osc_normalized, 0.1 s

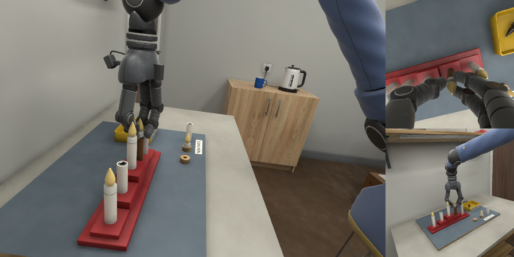R 831 -71 981, -1 0 -100, -38 -93 0, 8, tips 0 -17 177, 15 15 178, -15 13 178. Camera 738 411 1198, -5 -92 -38, -99 1 12

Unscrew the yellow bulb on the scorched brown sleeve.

[0.009, -0.002, 0.000, 0.000, 0.000, -0.261, 0.83, 0.000, -0.011, -0.001, 0.000, 0.008, 0.001, 0.000, 0.008, 0.001]
